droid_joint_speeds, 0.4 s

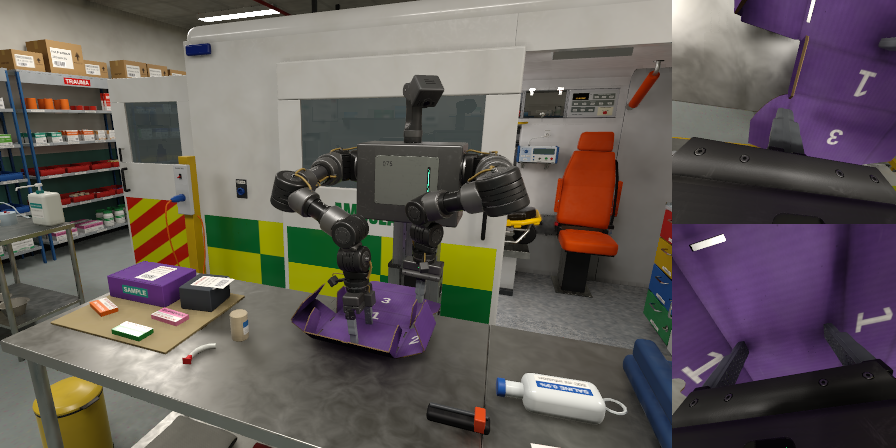R joints 86 5 -110 88 -62 -2 84, 497 -18 16, 0 12 -99, -100 2 0, 104. L joints 92 11 -113 134 -70 -15 28, 329 106 60, 0 -5 -100, -3 -100 5, 0. Torso joints 834. Base. Camera 1427 313 586, -88 -39 -26, -40 92 -1

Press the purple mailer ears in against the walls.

[-0.02, -0.01, -0.01, -0.03, 0.01, 0.00, -0.02, 0.06, -0.08, 0.00, -0.03, -0.11, 0.01, -0.04, -0.11, 1.00, 0.000, 0.000, 0.000, 0.000]
